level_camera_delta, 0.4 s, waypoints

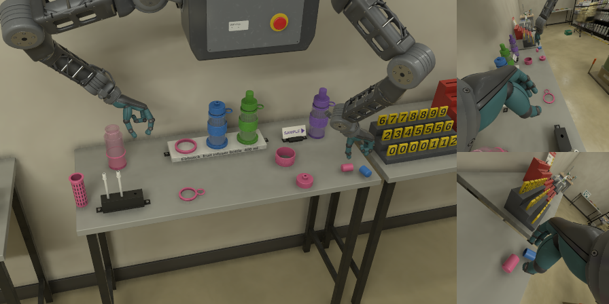R 488 1124 1428, 2 100 -1, 92 -1 39, 52, tips 15 13 124, 24 80 125, 6 81 125, -10 40 66. L -274 969 1332, 19 90 -39, -90 0 -44, 30, tips 15 -24 124, 24 -70 126, 6 -69 126, -10 -40 66. Base. Camera 1213, 1 62 79, 100 -1 0

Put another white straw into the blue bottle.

R544525485501491500499t500500500i500500500m500500500r500500500 L473510464517529505501t500500500m500500500r500500500 B500500500
